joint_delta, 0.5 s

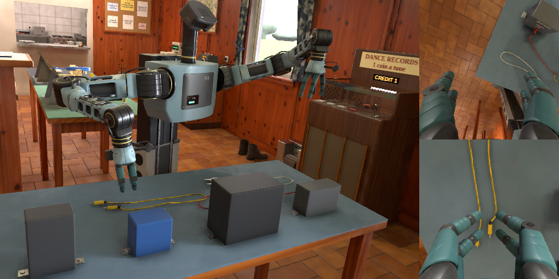R joints 99 135 -108 134 84 -83 33, 218 -449 83, 7 11 -99, 84 -54 0, 21, tips 19 -19 131, 19 19 132, -19 19 131, -19 -19 131. L joints 113 49 -83 83 -77 115 -52, 486 277 360, 0 0 -100, 0 -100 0, 112, tips 19 66 131, 19 -66 131, -19 -66 131, -19 66 131. Torso joints 724. Base. Camera 1027 -1140 571, -56 77 -29, 79 61 9

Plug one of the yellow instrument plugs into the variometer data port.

R494504447472464551496499i500500500m500500500r500500500 L500501500501500500500500 B500500500
